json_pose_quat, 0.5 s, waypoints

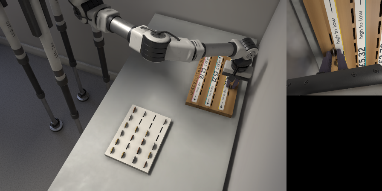R 856 155 37, 0 1 -100, -98 -18 0, 16. Base. Camera 897 -682 978, -30 51 -81, 86 51 0
{"arm": {"position": [0.856, 0.155, 0.037], "rotation": [0.001, -0.768, 0.640, 0.004], "gripper": 0.016}, "base": [0.000, 0.000, 0.000]}

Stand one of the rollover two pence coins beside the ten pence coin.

{"arm": {"position": [0.842, 0.139, 0.075]}}
